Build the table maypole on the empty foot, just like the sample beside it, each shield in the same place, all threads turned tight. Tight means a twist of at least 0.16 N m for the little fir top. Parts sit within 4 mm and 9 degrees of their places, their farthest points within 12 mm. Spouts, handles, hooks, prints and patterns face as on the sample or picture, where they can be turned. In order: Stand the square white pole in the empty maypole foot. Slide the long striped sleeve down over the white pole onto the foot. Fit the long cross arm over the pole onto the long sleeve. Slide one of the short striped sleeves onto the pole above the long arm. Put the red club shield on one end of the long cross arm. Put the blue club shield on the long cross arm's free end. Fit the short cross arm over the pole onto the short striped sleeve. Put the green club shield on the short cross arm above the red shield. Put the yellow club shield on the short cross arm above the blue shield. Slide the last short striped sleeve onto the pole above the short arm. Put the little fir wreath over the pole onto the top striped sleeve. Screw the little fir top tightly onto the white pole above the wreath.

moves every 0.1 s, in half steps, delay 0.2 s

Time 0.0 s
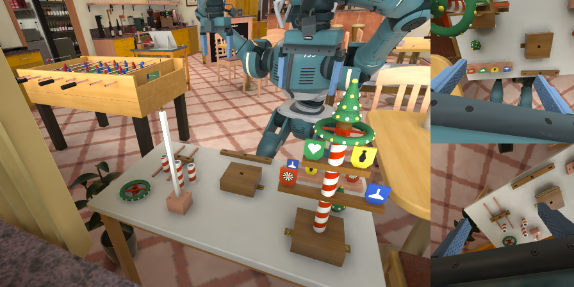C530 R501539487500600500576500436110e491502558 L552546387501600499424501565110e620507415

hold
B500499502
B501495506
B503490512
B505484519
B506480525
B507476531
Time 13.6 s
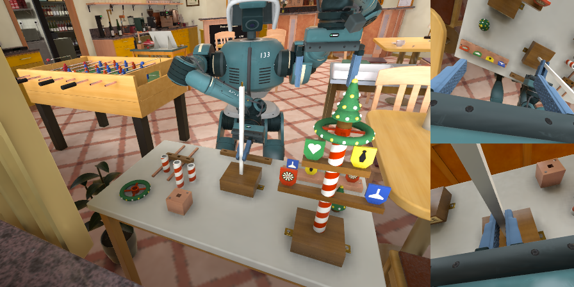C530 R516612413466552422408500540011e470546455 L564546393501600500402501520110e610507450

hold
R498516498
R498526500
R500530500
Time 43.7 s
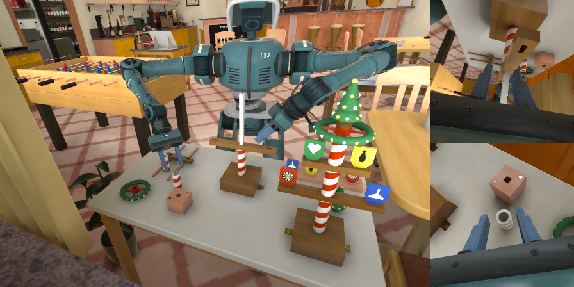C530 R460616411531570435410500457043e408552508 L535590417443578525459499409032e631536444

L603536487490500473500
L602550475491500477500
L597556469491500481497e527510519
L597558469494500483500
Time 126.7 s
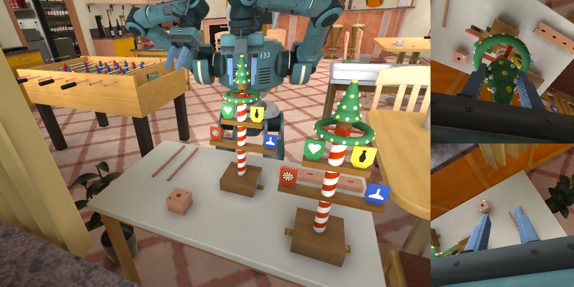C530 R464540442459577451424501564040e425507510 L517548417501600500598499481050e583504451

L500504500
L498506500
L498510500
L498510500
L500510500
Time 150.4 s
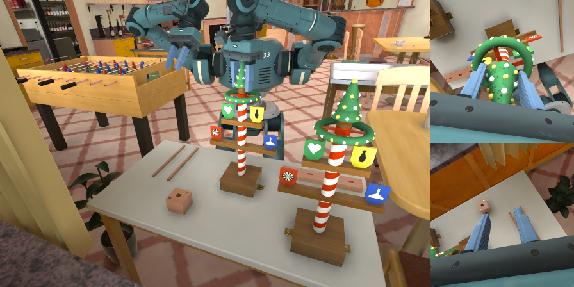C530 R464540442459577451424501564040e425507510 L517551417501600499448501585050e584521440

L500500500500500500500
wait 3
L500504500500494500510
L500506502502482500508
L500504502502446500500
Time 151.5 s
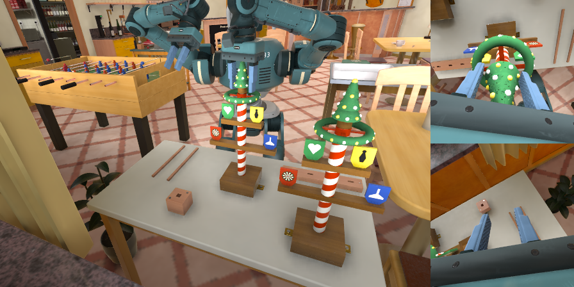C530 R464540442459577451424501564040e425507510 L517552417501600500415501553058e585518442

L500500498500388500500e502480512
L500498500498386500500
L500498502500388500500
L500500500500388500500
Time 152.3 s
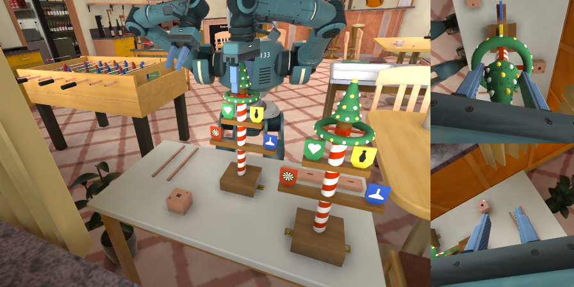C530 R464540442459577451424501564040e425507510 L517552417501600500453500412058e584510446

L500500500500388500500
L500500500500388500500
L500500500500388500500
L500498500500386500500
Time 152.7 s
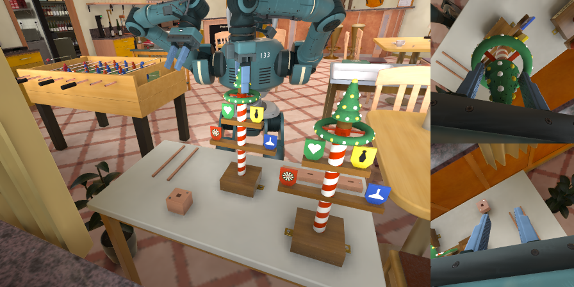C530 R464540442459577451424501564040e425507510 L517552417501600500532500405058e584506449

L500498500500388500500
L498500500500388500500
L498500500500388500500
L500500500500388500500e487478524
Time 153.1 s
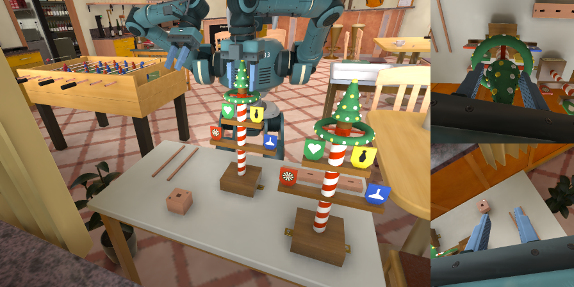C530 R464540442459577451424501564040e425507510 L517552417501600500591499460058e582503453

L500498500500388500500
L500500502500388500500
L500500500500388500500e493492509
L500500500500388500500e498500500
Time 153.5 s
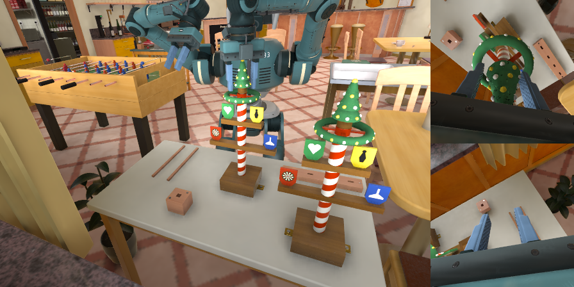C530 R464539442459577451424501564040e425507510 L517552417501600500592499539058e580499457

L500500500500396500487e501504494
L500500500500434500500
L500500500500484500500
L500502500500544500500
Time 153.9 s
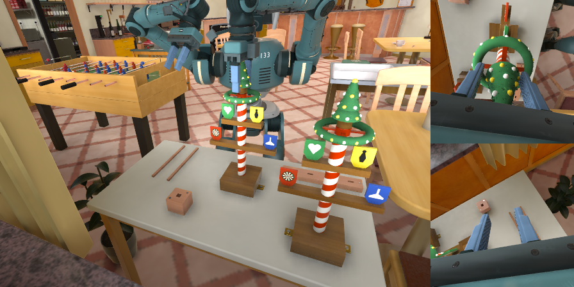C530 R464540442459577451424501564040e425507510 L517552417501600499540500592053e580499457

L500502500502586500500
L502502500502606500500
L502502500500610500500
L502502500500612500500
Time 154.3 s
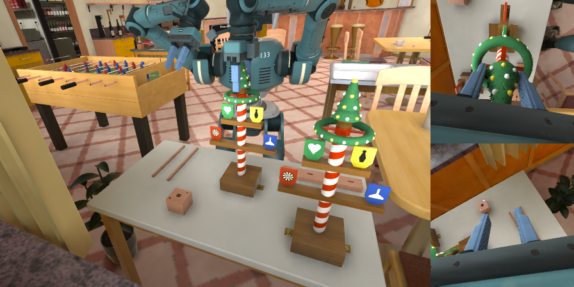C530 R464540442459577451424501564040e425507510 L517552417501600500570500571050e582502454

L500502500500610498500
L500502498500610498500
L502504500500610500500e504516485
L502504498500610500500
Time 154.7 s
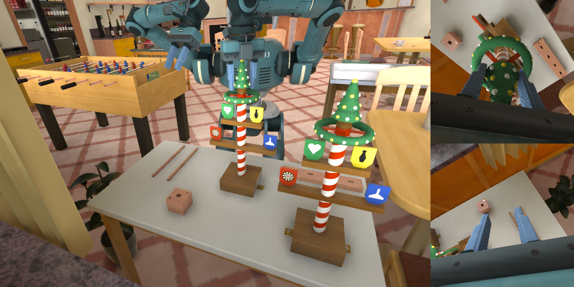C530 R464540442459577451424501564040e425507510 L517552417501600500600499498050e583506450

L500504500500610500500
L500504498500610500500
L500504500500610500500
L500504500500610500500
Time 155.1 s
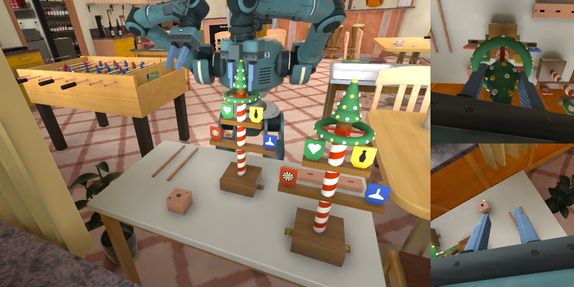C530 R464540442459577451424501564040e425507510 L517552417501600500568499427050e584510446

L500504500500610500500e501514490
L500504498500610500500
L500504498500610500500
L500506500500612500500
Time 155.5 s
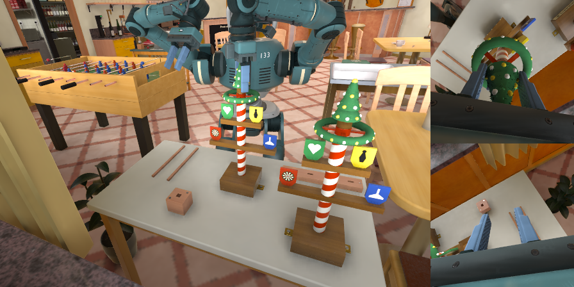C530 R464539442459577451424501564040e425507510 L517552417501600500495500400050e585513444

L500506500500604500500
L500506500500580500500
L500506498500554500500
L500506498500540500500
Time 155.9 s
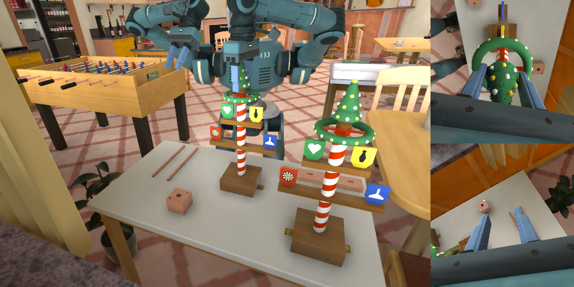C530 R464539442459577451423501564040e425507510 L517552417501600499427500432050e585517442

L500506500500536500500
L500506500500536500500
L500506500500536500500
L500506498502536500500e500500500
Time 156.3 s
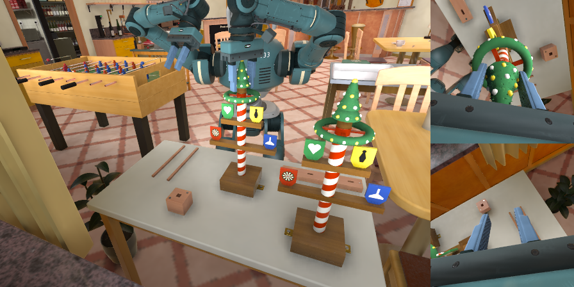C530 R464540442459577451424501564040e425507510 L517552417501600499410501456050e585518441

L498506500502538500500
L498506500500538500500
L498506500500536500500
L500506500502536500500e500498500
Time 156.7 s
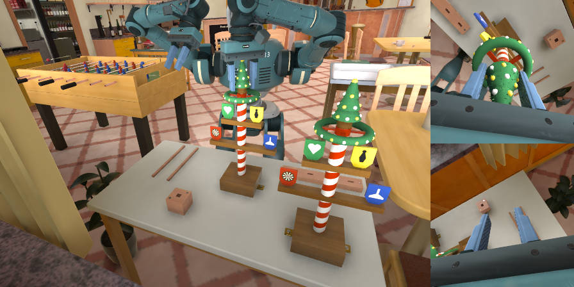C530 R464539442459577451424501564040e425507510 L517552417501600499402501482050e584518441

L500506500500536500500
L500506500500528500500e502494504
L500500500500500500500e500500500
hold
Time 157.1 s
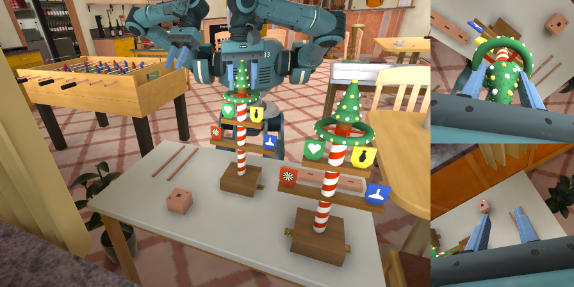C530 R464540442459577451424501564040e425507510 L517552417501600499400501506050e585517441

hold
hold
hold
L500500500500500500500
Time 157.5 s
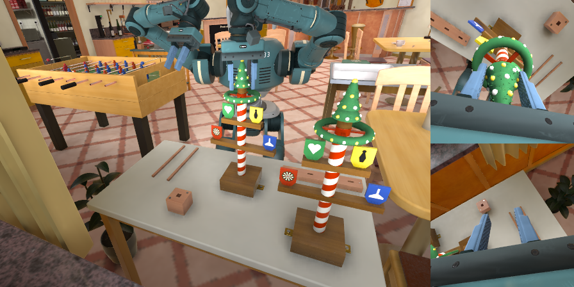C530 R464540442459577451424501564040e425507510 L517552417501600499400501503050e585518441

L500500500500494500500
L500500500500488500500
L500500500500484500500
L500500500500482500500
L500500500500482500500
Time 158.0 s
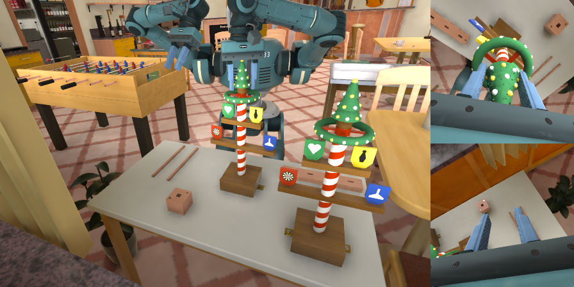C530 R464540442459577451424501564040e425507510 L517552417501600499400501497050e585518441

L500500500500482500500
hold
hold
hold
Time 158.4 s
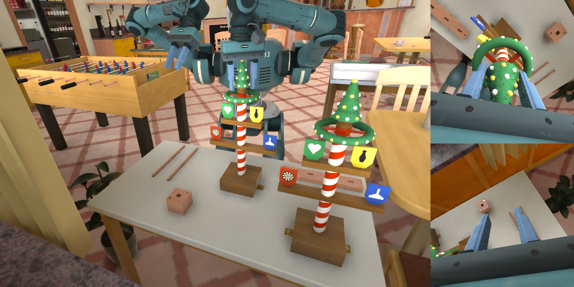C530 R464540442459577451424501564040e425507510 L517552417501600499401501485050e585517441

L500500500500500500514
hold
hold
hold
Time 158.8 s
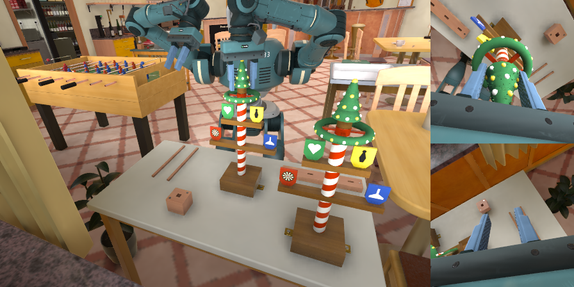C530 R464540442459577451424501564040e425507510 L517552417501600499401501485059e585517441

L500492500
L500480500
L499468506
L498462516e493468521
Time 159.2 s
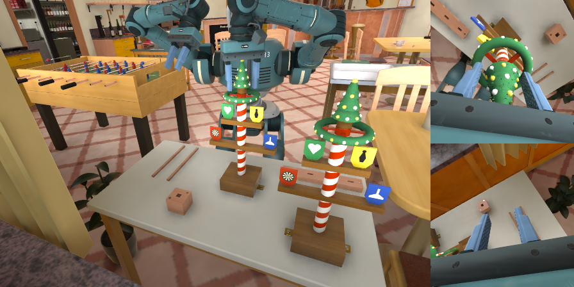C530 R464540442459577451424501564040e425507510 L517550417501600499401501485064e584517442

L494466531e499462524
L491478552
L489492568
L488498578
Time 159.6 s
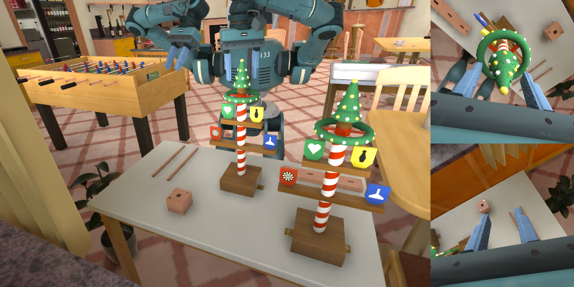C530 R464539442459577451424501564040e425507510 L516544421501600499401501484064e584510446

L489498572
L493498553
L496500529
hold
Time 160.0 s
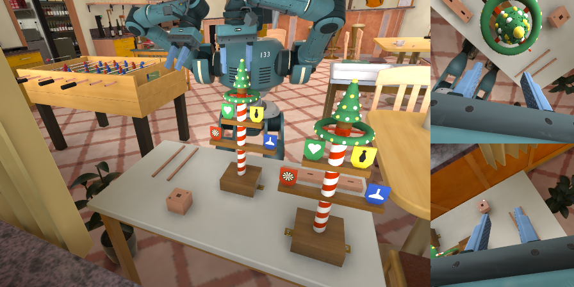C530 R464540442459577451424501564040e425507510 L514543436501600499401501484064e585508448

L498500502
hold
hold
hold
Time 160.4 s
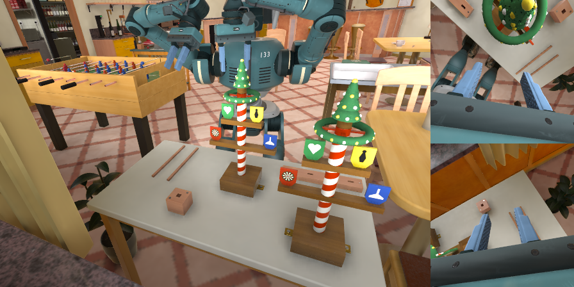C530 R464540442459577451424501564040e425507510 L514543439501600499401501484064e585508448

hold
hold
hold
hold
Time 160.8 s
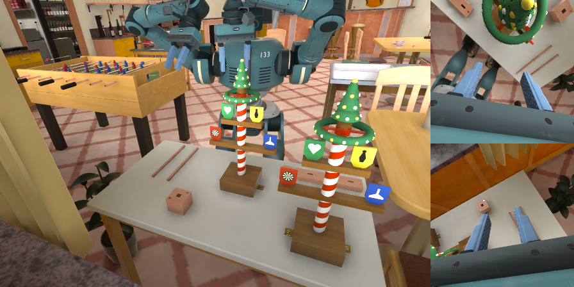C530 R464540442459577451424501564040e425507510 L514543439501600499401501484064e585508448

hold
hold
hold
hold
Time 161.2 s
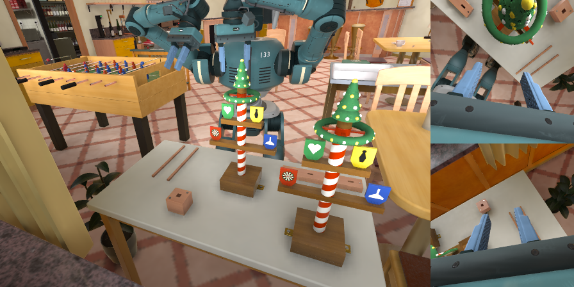C530 R464540442459577451424501564040e425507510 L514543439501600499401501484064e585508448

done
